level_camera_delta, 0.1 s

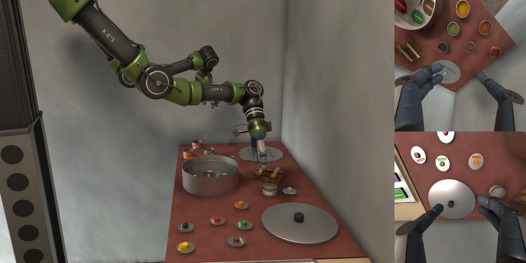R 201 449 1053, 13 99 -9, 0 9 100, 63, tips 0 -40 145, 12 40 147, -12 40 147. L 44 359 1571, 17 98 8, -55 3 83, 64, tips 0 40 146, 12 -40 147, -12 -40 146. Base. Camera 1448, -1 30 95, 100 3 0

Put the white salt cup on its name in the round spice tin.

R510496524498459495502t500499500i500501500m500501500 L484478505509515505502t500501500i500499500m500499500
